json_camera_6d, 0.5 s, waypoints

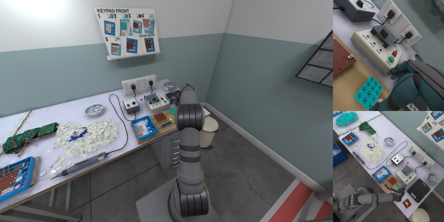R 56 -33 825, -1 76 65, -48 -58 66, 72, tips 13 -2 105, 17 83 106, 4 81 105. Base. Head -29 41. Camera 580, 0 -76 -66
{"arm": {"position": [0.056, -0.033, 0.825], "rotation": [-0.876, 0.309, -0.369, -0.482, -0.576, 0.661], "gripper": 0.072, "thumb": [0.013, -0.002, 0.105], "index": [0.017, 0.083, 0.106], "middle": [0.004, 0.081, 0.105]}, "base": [0.000, 0.000, 0.000], "head": [-0.507, 0.715]}

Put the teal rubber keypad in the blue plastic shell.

{"arm": {"position": [0.055, -0.021, 0.834], "rotation": [-0.880, 0.312, -0.357, -0.475, -0.577, 0.665], "gripper": 0.073, "thumb": [0.012, -0.003, 0.104], "index": [0.017, 0.082, 0.105], "middle": [0.004, 0.082, 0.105]}, "base": [0.000, 0.000, 0.000], "head": [-0.506, 0.715]}
